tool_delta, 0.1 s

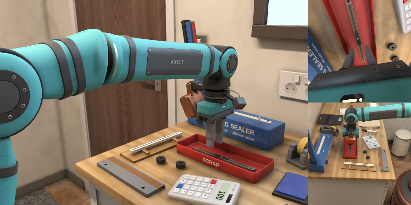R 157 363 800, -1 100 1, -72 0 -69, 30. Base. Camera 417, -1 29 96, 100 4 0

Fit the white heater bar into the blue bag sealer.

R489506440500500489500 B500500500
